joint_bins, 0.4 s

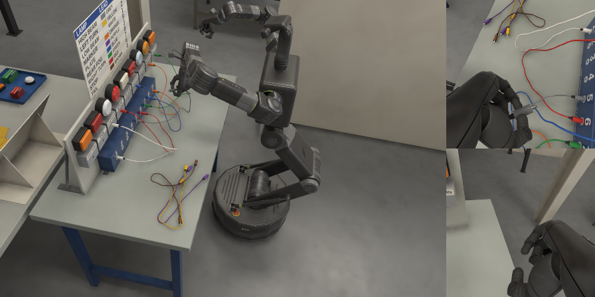R joints 123 73 -92 121 -104 89 -88, 448 -320 280, 22 27 -94, 78 -63 0, 12, tips 17 28 106, 17 66 108, 6 44 74, -10 40 66, -21 39 59. L joints 123 17 -111 93 -78 99 28, 499 109 206, 58 -3 -82, 54 -74 41, 1, tips 19 -35 106, 19 -57 107, 6 -46 62, -10 -43 56, -22 -42 50. Torso joints 279. Base. Camera 57 1428 1299, 8 -68 -73, -98 -20 8

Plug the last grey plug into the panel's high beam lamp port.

128 128 128 128 128 128 128 32 128 128 128 128 128 128 128 128 128 128 128 128 128 128 128 114 116 143 82 104 95 41 1 128 128 128 128 129 128 128 128 128 128 128 128 128 128 128 128 128 128 128
